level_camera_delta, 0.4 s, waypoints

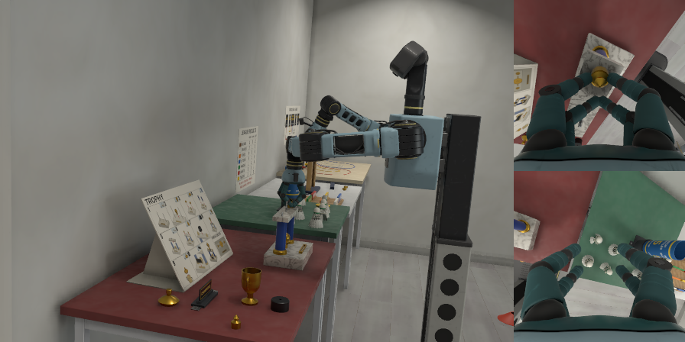R 219 223 2203, -37 91 20, -9 -25 96, 48, tips 19 -32 131, 19 32 131, -19 33 131, -19 -33 131. L 153 393 1935, 0 100 0, 99 0 15, 17, tips 19 17 129, 19 -16 130, -19 -5 126, -19 5 126. Base. Camera 587, 1 14 99, 100 -6 0

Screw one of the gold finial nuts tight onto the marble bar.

R501500500500500500501t500500500i500500500m500500500r500500500 L484500507500617500485t500476489i500537476m500525483r500476483 B500500500
